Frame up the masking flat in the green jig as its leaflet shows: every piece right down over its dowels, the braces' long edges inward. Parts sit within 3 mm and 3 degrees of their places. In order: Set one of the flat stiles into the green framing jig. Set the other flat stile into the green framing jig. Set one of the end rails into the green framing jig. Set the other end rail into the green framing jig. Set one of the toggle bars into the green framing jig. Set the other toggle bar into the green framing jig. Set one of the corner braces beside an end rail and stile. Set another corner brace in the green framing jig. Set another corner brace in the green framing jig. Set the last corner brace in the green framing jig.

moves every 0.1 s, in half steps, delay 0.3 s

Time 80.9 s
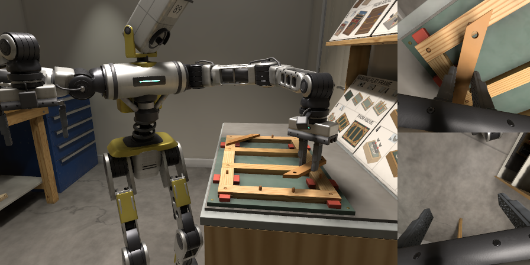C516 R402549406500600500589500545110e339508439 L573575413500600500438500579025e561519484

L500510500
L501512502
L500512500
L500512500
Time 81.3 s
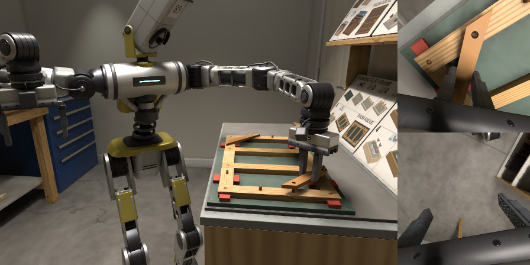C516 R402549406500600500589500545110e339508439 L573581411500600500441500581025e559521481

L500512500
L500510500
L500506500
hold
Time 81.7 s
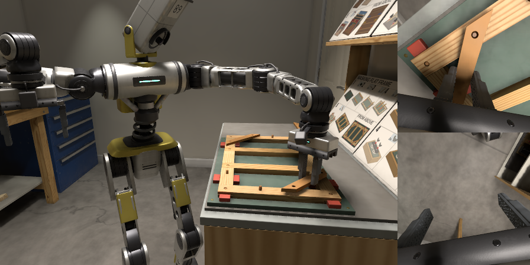C516 R402549406500600500589500545110e339508439 L573584411500600500441500581025e559523481

hold
L500500500500500500510
hold
hold
hold
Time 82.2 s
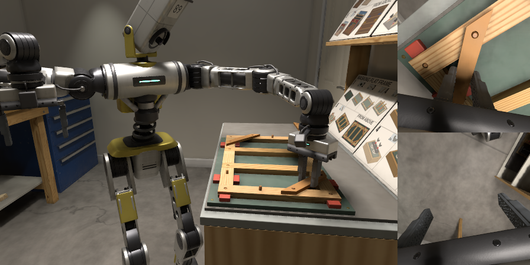C516 R402549406500600500589500545110e339508439 L573585411500600500441500581025e559523481

L503486507500502500500
L508458520500506500500
L517448549500518500500
L529464588500532500500
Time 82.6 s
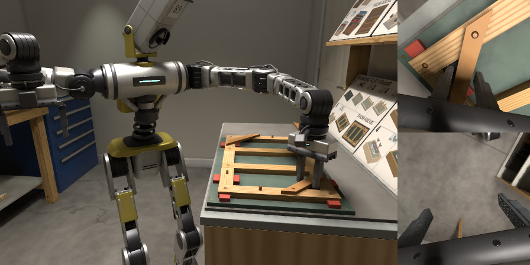C516 R402549406500600500590500545110e339508439 L573585411500600500441500581035e559522482

L539486614501542502504e557488615
L542496621501546502500e546492621
L540500622501548502500e534498618
L540500622503552501500
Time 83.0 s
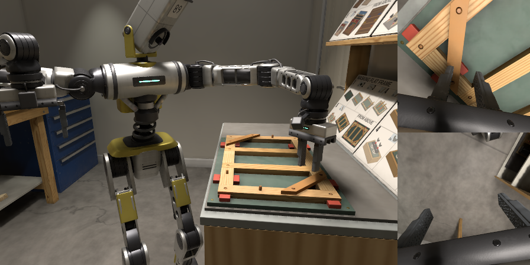C516 R402549406500600500589500545110e339508439 L578576425501600499456501590035e570518500

L540502622502554499500
L540502622500554500500
L540500622501554502500
L539500620503556501500
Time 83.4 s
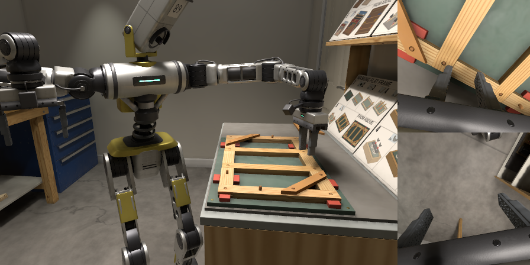C516 R402549406500600500590500545110e339508439 L587575451500600500493500600039e575519526

L541502619502558499500
L541502619502558499500
L541500619501558502500
L541500619501558502500
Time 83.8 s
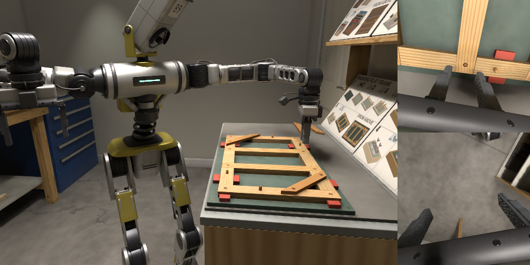C516 R402549406500600500590500545110e339508439 L595575478500600499534501594039e572521550

L539500620502558499500e462512567
L539500620502558499500e460514561
L541500619500556500500e464514551
L543500618500554500500
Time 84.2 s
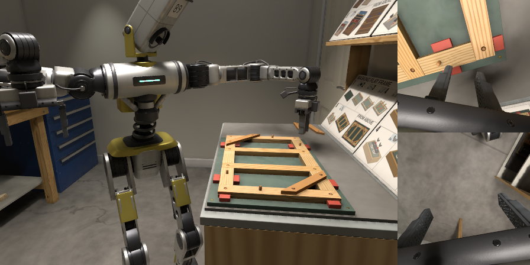C516 R402549406500600500589500545110e339508439 L604576505500600500571501570039e564523567

L541502619502554499500
L541500619501554497500
L541500619501550497500
L541500619502548499500
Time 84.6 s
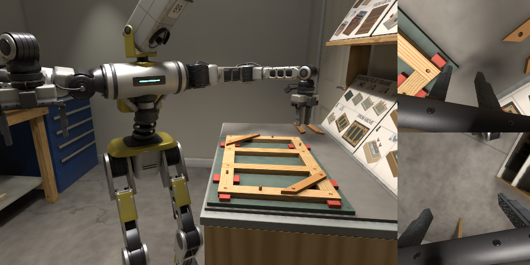C516 R402549406500600500589500545110e339508439 L613576531499600500593501535039e556525577

L538500610500542500500
L533500592500534500500
L523500562502524499500
L512500525
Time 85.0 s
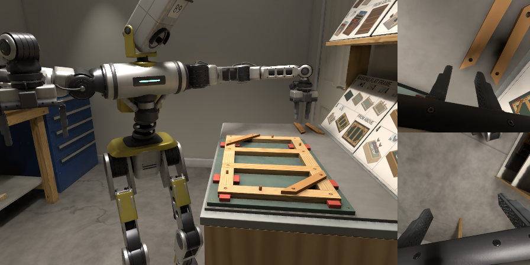C516 R402549406500600500589500545110e339508439 L622576558499600500600501499039e554524580

Le500508500
hold
hold
L500500500
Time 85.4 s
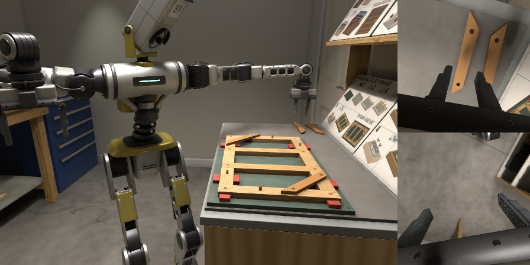C516 R402549406500600500590500545110e339508439 L626576569499600500599501485039e555524579

L500512500
L500536500
L500554500
L500560500
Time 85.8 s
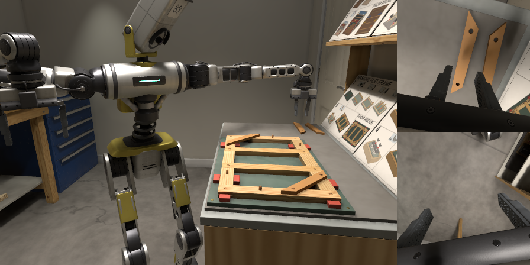C516 R402549406500600500589500545110e339508439 L626576569500600500599500485039e555525579

L500552500
L500538500499500498500
L499522498
L500512500
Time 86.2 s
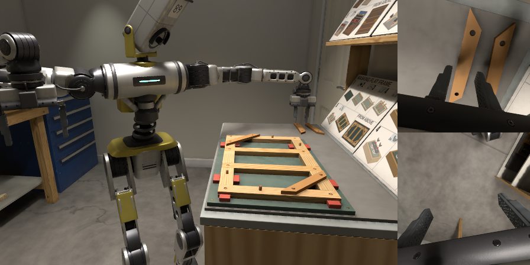C516 R402549406500600500589500545110e339508439 L626587569499600500599501485039e555526578

hold
hold
L499500498500500500461
hold
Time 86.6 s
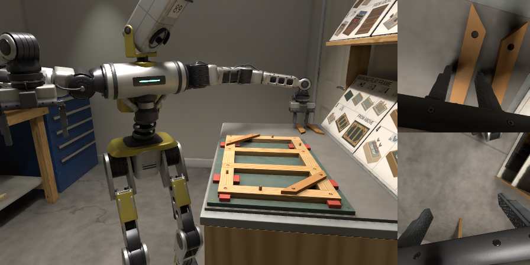C516 R402549406500600500589500545110e339508439 L626592569500600500599500485039e555527578

hold
hold
hold
hold
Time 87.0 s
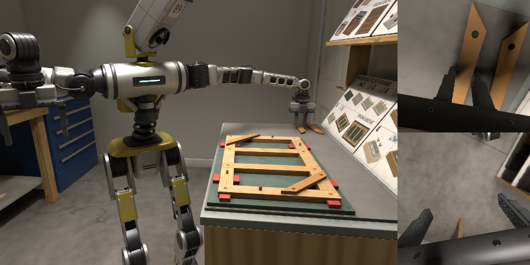C516 R402549406500600500589500545110e339508439 L626592569500600500599500485025e555527578

L500466500e497502503
L498434494
L482426466500488500500
L467434434501478502500
L457456408501470502500
L452482396500464500500
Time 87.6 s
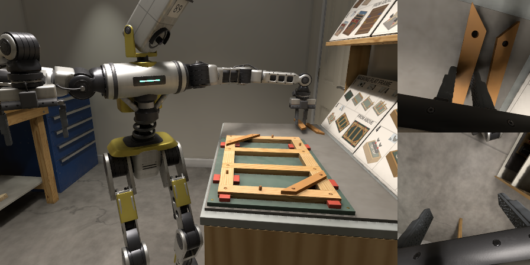C516 R402549406500600500589500545110e339508439 L625583567500600500599500487025e553526580

L450496391498462501500e503504497
L447500390499460503500e514506486
L447500390499460503500e522500478
L449500389498460501500e526496473
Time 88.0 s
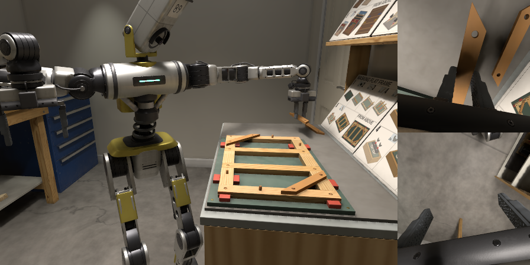C516 R402549406500600500590500545110e339508439 L616575547501600501599499511025e552525581

L449500389498462501500e530496467
L451500393499466503500e535492458
L455500408501472502500e532494457
L464500426500478500500
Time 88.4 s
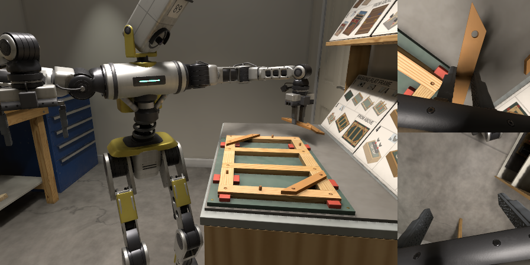C516 R402549406500600500589500545110e339508439 L603575520501600500590499543025e558525575

L481500458498488501500
hold
hold
L501500502
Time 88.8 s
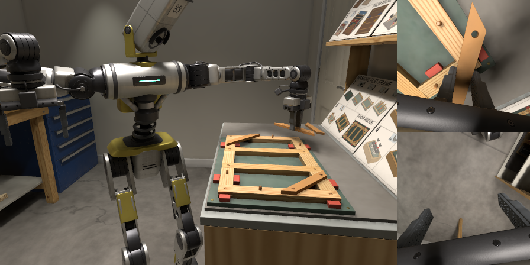C516 R402549406500600500589500545110e339508439 L596575504500600501582499557025e563524568

L496500500
L477502492500496500500
L459508484500494500500
L457520483500496500500
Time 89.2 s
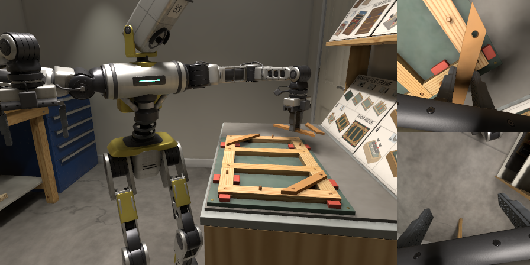C516 R402549406500600500589500545110e339508439 L596575504500600500582500557025e563524568

L464528486
L480524493
L495516498500500500500
L500512500
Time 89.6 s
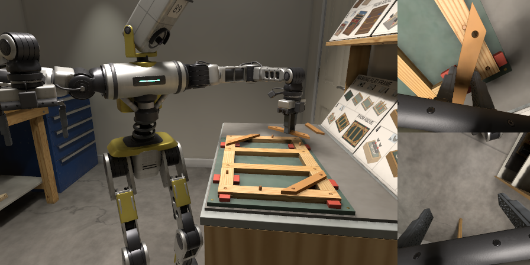C516 R402549406500600500590500545110e339508439 L588578501500600500580500560025e563524568

L500512500
L500512500
L500510500
L500510500
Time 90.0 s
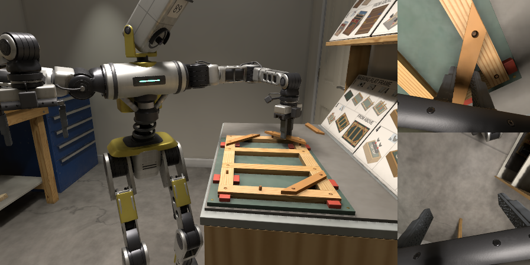C516 R402549406500600500589500545110e339508439 L586582500500600500580500560025e563524568

L500510500
L500506500
L500502500
hold
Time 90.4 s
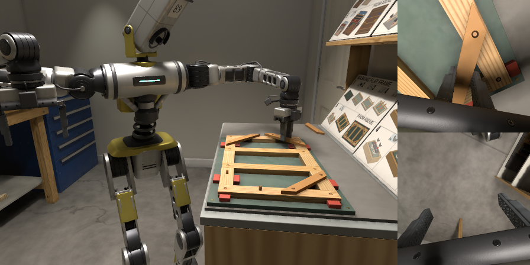C516 R402549406500600500589500545110e339508439 L586584500500600500580500560025e563523568

hold
L500502500500500500510
hold
hold
hold
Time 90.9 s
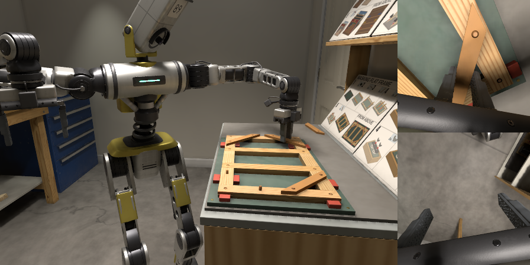C516 R402549406500600500589500545110e339508439 L586585500500600500580500560033e563523568

L504484505500502500500
L513456512501504502500
L533448534503510501500
L559464562503518503500
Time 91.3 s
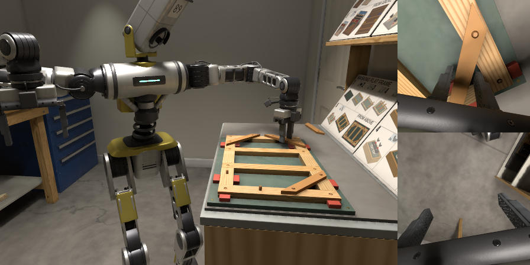C516 R402549406500600500589500545110e339508439 L587584501500600500581500559035e563523569

L578484583505524502504e484508519
L585494589505528502500e492506512
L585498589507530501500e497502503
L585502589507532501500
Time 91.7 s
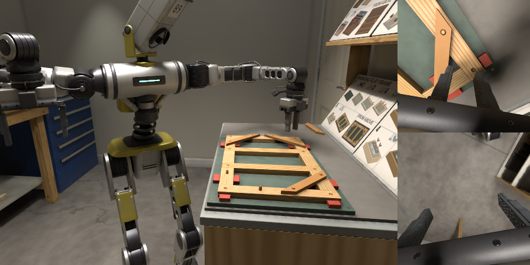C516 R402549406500600500589500545110e339508439 L598576513498600502587500549039e560524572

L585502589507532501500
L585500589509532501500
L588500590508532499500
L588500590508530499500
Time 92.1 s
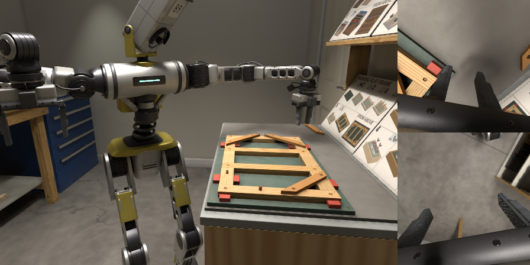C516 R402549406500600500589500545110e339508439 L617575533497600507596501527039e561524572

L582500581507526497500
L570500567506520498500
L547500548504512499500
L523500521503506497500
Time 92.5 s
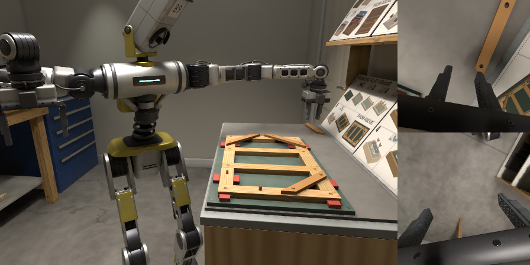C516 R402549406500600500589500545110e339508439 L635575552499599512600501506039e566522563

hold
hold
hold
L500524500
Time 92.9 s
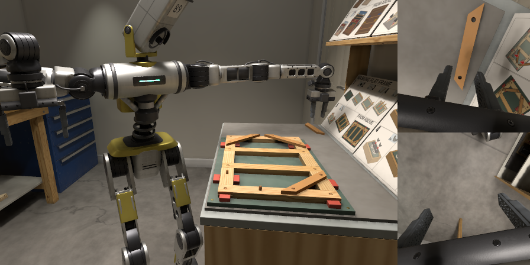C516 R402549406500600500589500545110e339508439 L641575558500599514600500500039e569522557

L500548500
L500560500
L500560500
L500546500
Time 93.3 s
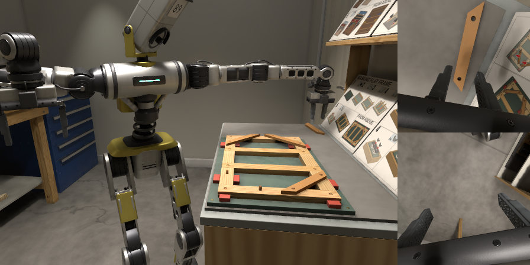C516 R402549406500600500589500545110e339508439 L641580558500599514600500500039e569522557

L500530500
L500516500
L500506500
hold
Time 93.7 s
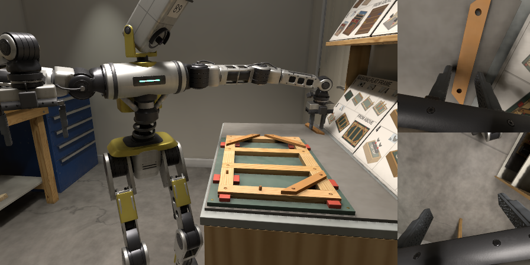C516 R402549406500600500589500545110e339508439 L641591558500599514600500500039e570524555

hold
L499500498500500500461
hold
L500500500
hold
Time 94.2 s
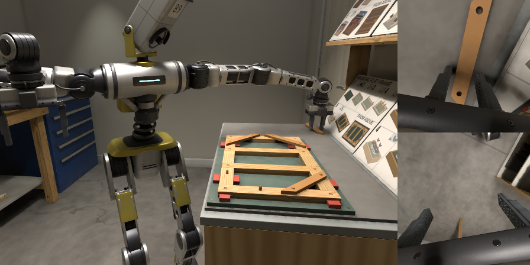C516 R402549406500600500589500545110e339508439 L641592558500599514600500500025e570524555

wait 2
L499464498
L494430491
L474428467501496502500
L455440441501492502500
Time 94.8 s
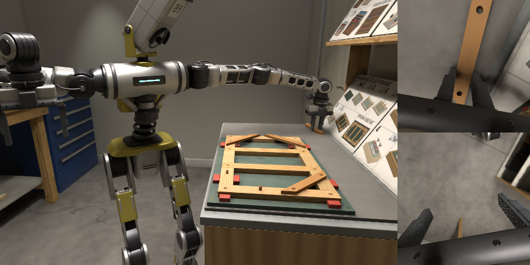C516 R402549406500600500589500545110e339508439 L641591558500599514600500500025e569523556

L439460419500490500500e479502539
Re500500500 L429480403500488500500e485508527
L424494397501488502500
L423500393499488503500
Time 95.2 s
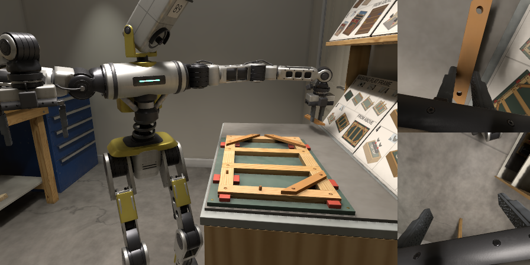C516 R402549406500600500589500545110e339508439 L634576548500599514600499504025e565522565

L421502394499488503500
L421500394499486503500
L421500394499486503500
L421500394499486503500
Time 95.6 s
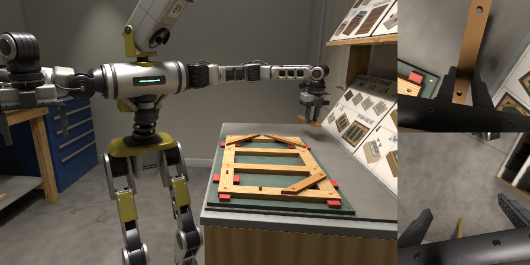C516 R402549406500600500589500545110e339508439 L618575526499599514599499512025e565523565

L421500394501486502500
L421502394501486502500
L423502395500486500500
Re500500500 L424500397498486501500e522490426
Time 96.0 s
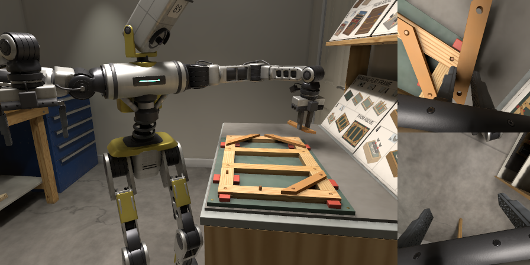C516 R402549406500600500589500545110e339508439 L601575503497599514597500523025e569522557

L423498395498486501500
L425498394500486500500
L424502397501486502500
L424500397498486501500
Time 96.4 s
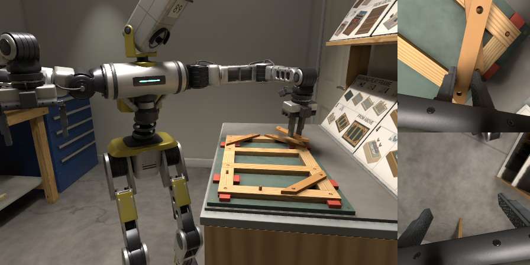C516 R402549406500600500589500545110e339508439 L585575479496599514594500533025e574520540

L424500397498486501500e493494395
L425498394500486500500e484490396
L426498396500488500500e475492396
L424500397498488501500
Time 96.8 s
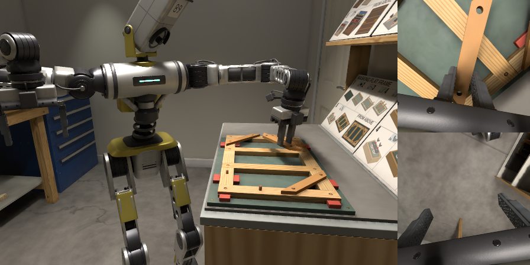C516 R402549406500600500589500545110e339508439 L568575456494599513590500543025e574519518

L425500394498488501500
L426500396500490500500
L432500406499490498500
L443500422497492499500
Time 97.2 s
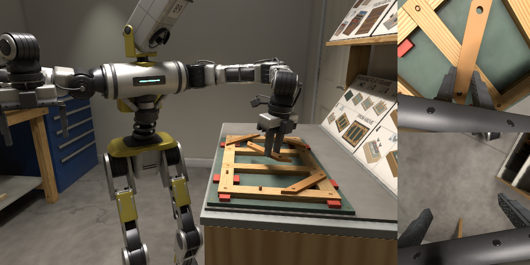C516 R402549406500600500589500545110e339508439 L551575433492599513586500551025e567519494

L465500449
L488500481
hold
hold
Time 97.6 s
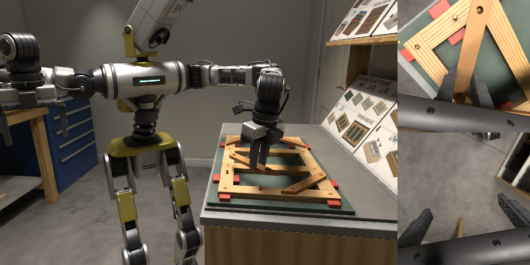C516 R402549406500600500590500545110e339508439 L537575414492599512582500557025e555520477

hold
hold
L493518494500496500500e495504493
L485536489500494500500e491510488
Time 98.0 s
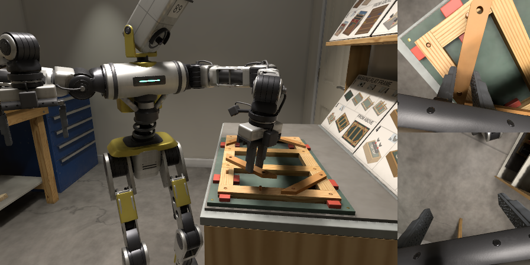C516 R402549406500600500589500545110e339508439 L537575413492599512582500557025e555520477

L488532492500496500500
L497518497
L500510500
L500510500
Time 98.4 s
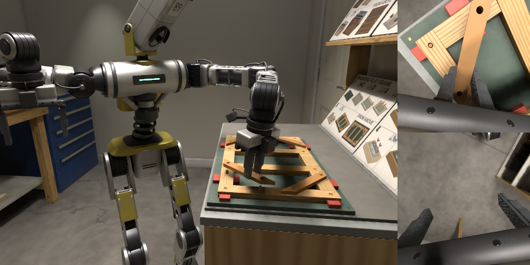C516 R402549406500600500589500545110e339508439 L535580411492599512581500559025e554521476

L500510500
L500512500
L500512500
L500510500
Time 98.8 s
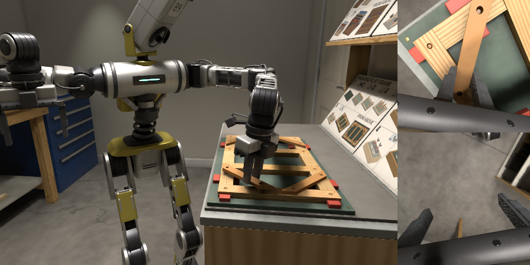C516 R402549406500600500590500545110e339508439 L535582411491599511581500559025e554523476

L500506500
hold
hold
L500502500500500500510
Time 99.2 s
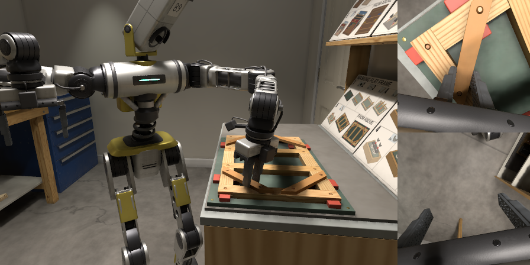C516 R402549406500600500589500545110e339508439 L535584411492599511581500559025e554524475

hold
hold
hold
L500482500
L500450500
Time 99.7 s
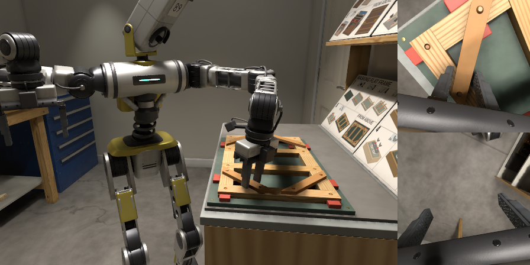C516 R402549406500600500589500545110e339508439 L535585411492599511581500559035e554524475

L495422515500500500535
L488406539e524454527
L482408563e533450545
L476420581
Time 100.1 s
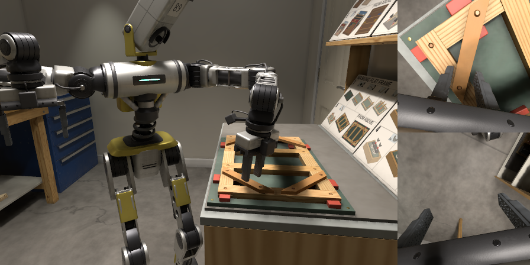C516 R402549406500600500590500545110e339508439 L534575412492599511580500559043e555520477

L473432595503500501500
L471440600
L473448593
L476456581
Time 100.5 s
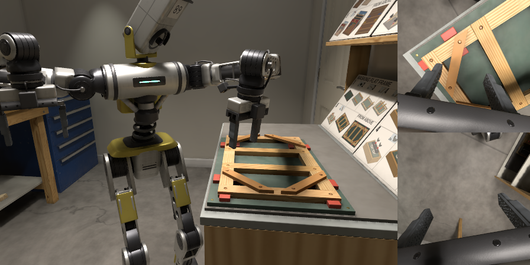C516 R402549406500600500589500545110e339508439 L530557429492599511581500559070e563511489

L484470556
L493488525
hold
hold
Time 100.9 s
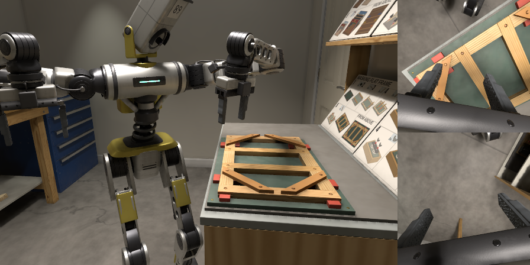C516 R402549406500600500589500545110e339508439 L525547446492599511581500559070e568508499

hold
hold
hold
hold
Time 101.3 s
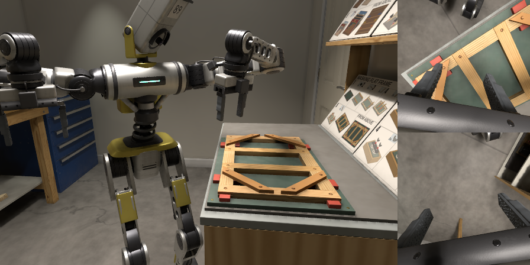C516 R402549406500600500589500545110e339508439 L524547446491599512581500559070e568508499

hold
hold
hold
hold
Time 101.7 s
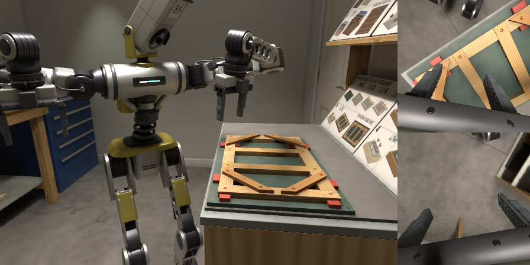C516 R402549406500600500589500545110e339508439 L524547446491599512581500559070e568508499

hold
hold
hold
hold
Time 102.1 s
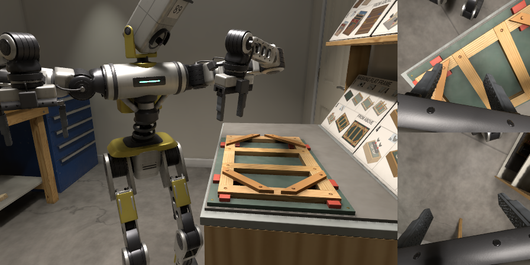C516 R402549406500600500589500545110e339508439 L524547446491599512581500559070e568508499

done
